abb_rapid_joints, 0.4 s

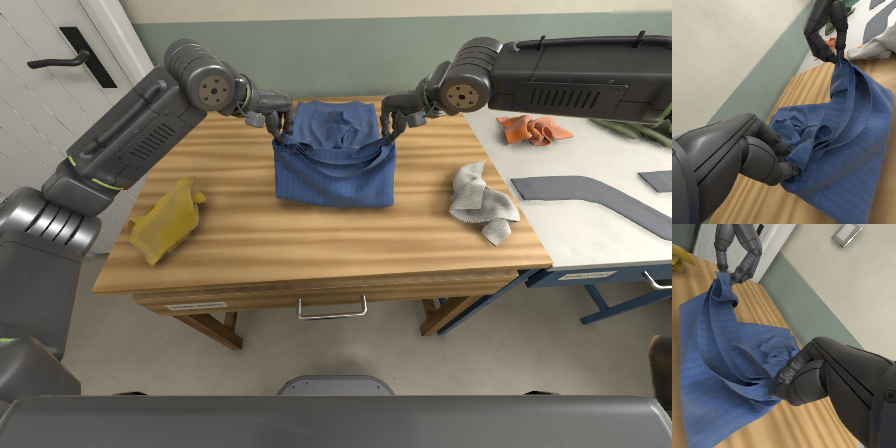R joints 115 42 -119 101 83 -35 33, 588 -110 305, 11 7 -99, 82 56 14, 0, tips 13 30 105, 18 42 105, 7 43 106, -11 39 103, -23 40 92. L joints 67 39 -54 101 62 -70 17, 588 104 306, 12 -8 -99, -80 58 -14, 1, tips 13 -28 105, 19 -42 105, 4 -42 105, -11 -38 102, -23 -40 92. Torso joints 660. Base. Head 0 54. Camera 126 0 639, 58 0 -82, 0 -100 0
T_ROB_R: MoveAbsJ [115.2,41.9,-118.7,101.3,83.0,-34.8,32.8], vmax, fine, tool0;
T_ROB_R: g_MoveTo 0.0;
T_ROB_R: Set_thumb [13.5,30.1,105.3];
T_ROB_R: Set_index [17.7,41.6,105.3];
T_ROB_R: Set_middle [7.2,42.7,105.5];
T_ROB_R: Set_ring [-10.8,38.6,102.5];
T_ROB_R: Set_little [-23.4,39.8,92.1];
T_ROB_L: MoveAbsJ [67.4,38.9,-53.8,100.8,62.5,-70.1,16.8], vmax, fine, tool0;
T_ROB_L: g_MoveTo 1.2;
T_ROB_L: Set_thumb [13.2,-28.3,104.7];
T_ROB_L: Set_index [18.6,-41.7,105.3];
T_ROB_L: Set_middle [3.6,-42.5,105.4];
T_ROB_L: Set_ring [-10.6,-37.8,102.4];
T_ROB_L: Set_little [-22.8,-40.1,91.6];
Set_torso [659.7];
Set_base [0.0,0.0,0.0];
Set_head [-0.1,54.5];

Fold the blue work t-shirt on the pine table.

T_ROB_R: MoveAbsJ [115.4,42.2,-118.7,101.7,82.8,-34.9,33.0], vmax, fine, tool0;
T_ROB_R: g_MoveTo 0.6;
T_ROB_R: Set_thumb [17.2,66.7,84.7];
T_ROB_R: Set_index [15.4,21.7,95.4];
T_ROB_R: Set_middle [3.8,33.3,99.8];
T_ROB_R: Set_ring [-10.7,39.4,101.7];
T_ROB_R: Set_little [-23.3,39.8,92.1];
T_ROB_L: MoveAbsJ [67.4,39.1,-53.7,101.3,62.4,-70.2,17.0], vmax, fine, tool0;
T_ROB_L: g_MoveTo 0.0;
T_ROB_L: Set_thumb [13.7,-41.4,100.5];
T_ROB_L: Set_index [17.2,-34.3,102.3];
T_ROB_L: Set_middle [3.2,-39.6,103.7];
T_ROB_L: Set_ring [-10.5,-38.3,102.2];
T_ROB_L: Set_little [-22.7,-40.8,91.6];
Set_base [90.1,-1.4,-0.1];
Set_head [0.0,54.5];
